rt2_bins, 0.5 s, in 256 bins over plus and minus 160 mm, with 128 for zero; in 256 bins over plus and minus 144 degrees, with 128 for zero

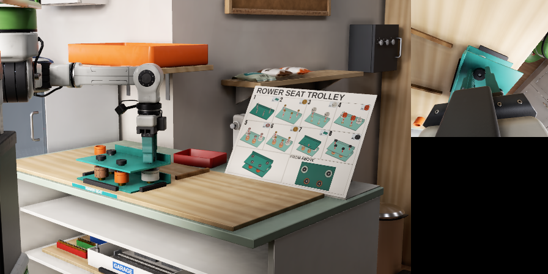R 625 -314 91, 0 0 -100, -97 25 0, 27. Base. Camera -1092 -309 449, 98 -9 -17, -9 -100 0

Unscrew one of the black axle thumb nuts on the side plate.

0 128 128 128 128 128 182 215 128 128 128
